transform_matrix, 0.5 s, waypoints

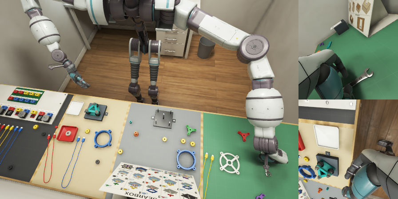R 399 -316 133, 45 89 -5, -3 -4 -100, 22, tips 21 37 154, 30 79 154, 6 79 154. L 676 868 17, 0 3 -100, 4 -100 -3, 10, tips 24 -36 134, 26 -80 135, 9 -54 93. Base. Camera 952 281 984, -50 -13 -85, -18 98 -4
right matrix: 0.891 -0.031 0.454 0.399 -0.455 -0.043 0.890 -0.316 -0.008 -0.999 -0.052 0.133; gripper: 0.022; thumb: 0.021 0.037 0.154; index: 0.030 0.079 0.154; middle: 0.006 0.079 0.154
left matrix: 0.999 0.040 0.000 0.676 0.040 -0.999 0.031 0.868 0.001 -0.031 -1.000 0.017; gripper: 0.010; thumb: 0.024 -0.036 0.134; index: 0.026 -0.080 0.135; middle: 0.009 -0.054 0.093
base: 0.000 0.000 0.000

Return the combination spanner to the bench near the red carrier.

right matrix: 0.891 -0.031 0.454 0.398 -0.455 -0.043 0.890 -0.316 -0.008 -0.999 -0.053 0.132; gripper: 0.023; index: 0.030 0.080 0.154
left matrix: 0.999 0.040 -0.001 0.635 0.040 -0.999 0.029 0.868 0.000 -0.029 -1.000 0.109; index: 0.026 -0.079 0.135
